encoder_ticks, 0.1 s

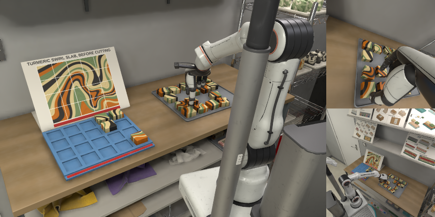R joints -1 -10 130 -28 29 25, 548 -2 92, 0 2 -100, 97 -26 0, 52, tips 21 16 177, 21 117 178, 9 62 105, -14 57 94, -31 55 84. Torso joints 461. Base. Camera -507 507 724, 80 -29 -52, -32 -95 4
2037,1937,3528,1731,2377,2330,52,21,16,177,21,117,178,9,62,105,-14,57,94,-31,55,84,461,0,0,2048

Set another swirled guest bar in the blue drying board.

2079,1953,3529,1644,2389,2440,52,21,15,177,21,117,178,9,62,104,-14,57,94,-30,56,84,461,0,0,2048
